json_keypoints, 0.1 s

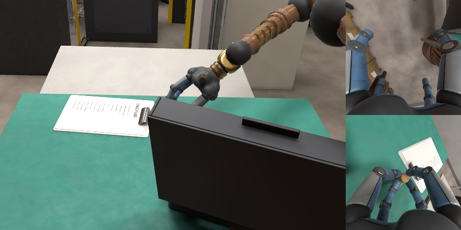R 794 -209 69, 73 19 -66, 25 -97 0, 25, tips 0 -21 178, 24 -1 178, 0 23 178, -22 0 178. L 420 612 279, 10 -3 -99, 47 -88 7, 195, tips 0 110 179, 110 0 179, 0 -110 179, -110 0 179. Camera 885 917 814, -6 -82 -56, -100 4 5
{"right": {"points": [707.1, -231.7, 148.2, 788.7, -187.6, 68.8, 799.8, -231.3, 68.8], "thumb": [0.0, -21.4, 178.4], "index": [24.1, -0.6, 178.4], "middle": [0.1, 23.3, 178.3], "ring": [-22.3, -0.5, 178.4]}, "left": {"points": [408.1, 615.1, 398.0, 470.8, 517.2, 286.4, 368.9, 706.3, 270.9], "thumb": [0.0, 109.8, 178.8], "index": [109.9, 0.0, 178.8], "middle": [0.0, -109.9, 178.8], "ring": [-109.9, 0.0, 178.8]}}

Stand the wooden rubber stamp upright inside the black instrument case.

{"right": {"points": [706.7, -231.4, 149.2, 790.2, -194.5, 69.9, 797.6, -223.7, 69.8], "thumb": [0.0, -15.4, 175.6], "index": [13.0, 0.0, 173.2], "middle": [0.1, 13.3, 174.3], "ring": [-11.5, -0.2, 173.7]}, "left": {"points": [408.0, 614.9, 398.1, 470.9, 517.0, 286.5, 369.0, 706.1, 270.9]}}
